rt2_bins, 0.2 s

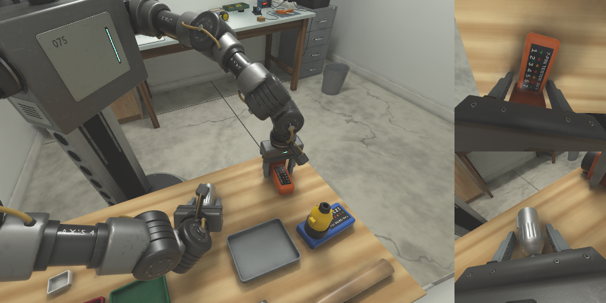R 506 -129 23, -29 77 -57, 94 35 0, 62. L 664 59 18, 0 0 -100, -83 -56 -1, 69. Camera 733 -404 554, -33 63 -70, 91 40 -7

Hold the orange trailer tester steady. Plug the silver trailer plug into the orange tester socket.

0 128 128 128 128 128 128 204 128 128 128 128 128 126 176
